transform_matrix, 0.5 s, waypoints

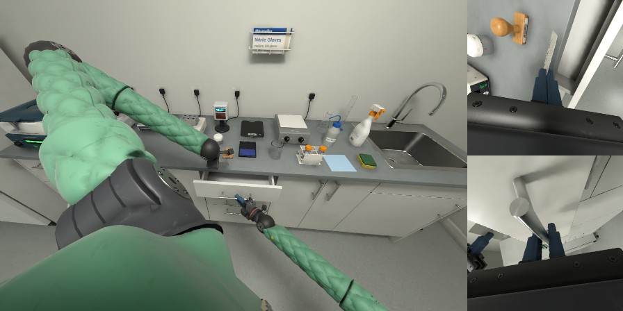R 439 432 36, 1 99 -12, -12 -12 -99, 12. L 422 583 217, 37 37 -85, -60 -61 -52, 0. Camera 112 72 803, 47 57 -68, 77 -64 0
right matrix: 0.993 -0.117 0.005 0.439 -0.019 -0.117 0.993 0.432 -0.115 -0.986 -0.118 0.036; gripper: 0.012
left matrix: 0.707 -0.604 0.368 0.422 -0.707 -0.605 0.366 0.583 0.002 -0.519 -0.855 0.217; gripper: 0.000

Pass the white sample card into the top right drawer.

right matrix: 0.994 -0.110 0.017 0.439 -0.029 -0.113 0.993 0.432 -0.107 -0.988 -0.115 0.036; gripper: 0.000
left matrix: 0.707 -0.686 0.173 0.392 -0.707 -0.685 0.172 0.553 0.001 -0.244 -0.970 0.226
